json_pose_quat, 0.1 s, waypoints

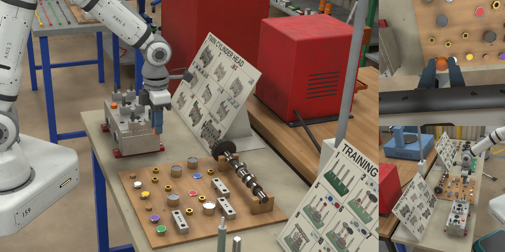R 358 293 165, 1 0 -100, 73 -68 1, 20. Base. Camera 1042 -884 871, -40 80 -46, 89 46 2
{"arm": {"position": [0.358, 0.293, 0.165], "rotation": [0.001, 0.916, 0.400, 0.004], "gripper": 0.020}, "base": [0.000, 0.000, 0.000]}

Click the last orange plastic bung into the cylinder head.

{"arm": {"position": [0.312, 0.327, 0.182], "rotation": [0.000, 0.918, 0.396, 0.001], "gripper": 0.000}}
